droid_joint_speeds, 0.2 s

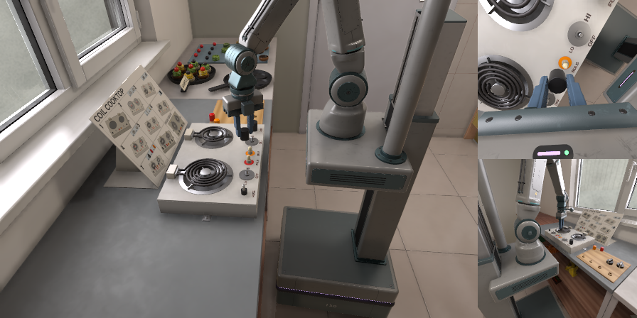R joints 4 10 36 129 -9 43 -84, 369 174 147, 0 -1 -100, -84 -54 1, 28. Torso joints 484. Base. Camera 214 989 668, 17 -78 -60, -98 -18 -4

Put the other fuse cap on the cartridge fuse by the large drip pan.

[-0.44, 0.36, 0.32, -0.34, -0.38, 0.11, -0.39, 0.78, 0.000, 0.000, 0.000, 0.00]
